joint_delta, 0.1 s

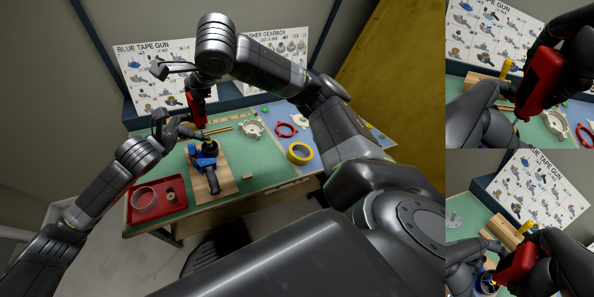R joints 84 35 -60 117 60 -102 63, 455 -107 286, 1 0 -100, 99 10 1, 35, tips 12 20 124, 24 70 125, 8 71 125, -10 43 55, -22 42 51. L joints 46 20 -55 121 22 -64 104, 438 -101 222, 9 -86 -50, -99 -10 0, 85, tips 15 3 125, 23 -98 125, 6 -96 125, -10 -40 66, -21 -39 60. Torso joints 350. Base. Head -22 51. Camera 68 -30 576, 58 -24 -78, -38 -93 0

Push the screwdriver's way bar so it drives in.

R501499500497501500498485t508550476i497473490m497475489r500499500l500500500 L493498497515490490506499t500500500i500502500m500500500r499500500l500500500 B500500500
